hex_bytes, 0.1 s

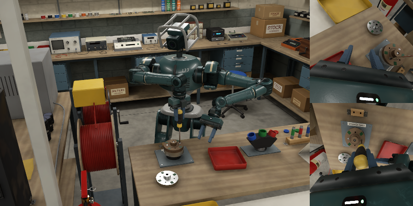R 107 715 1371, 0 100 0, 86 0 50, 29. L 232 803 1296, -43 71 -56, -79 0 61, 50. Base. Camera 962, -1 42 91, 100 3 0

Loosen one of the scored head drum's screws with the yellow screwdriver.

8007F88007FF801536FFF8008008008008008008B4800800800
